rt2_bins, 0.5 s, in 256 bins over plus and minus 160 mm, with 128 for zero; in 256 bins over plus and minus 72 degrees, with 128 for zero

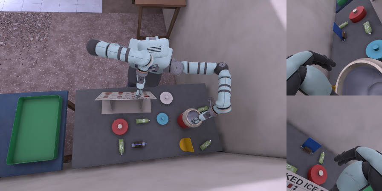R 404 -2 385, 0 0 -100, 100 0 0, 81, tips 13 -10 103, 18 89 104, 3 90 105. L 455 440 233, 0 0 -100, -76 65 -1, 79, tips 13 6 104, 20 -84 105, 5 -85 105. Base. Camera 720 7 1172, -34 2 -94, -21 97 10

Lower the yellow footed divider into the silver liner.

0 128 128 128 128 128 128 0 128 128 128 128 128 128 128 128 128 203 143 108 128 128 102 150 128 112 128 128 142 128 128 141 128 128 128 128
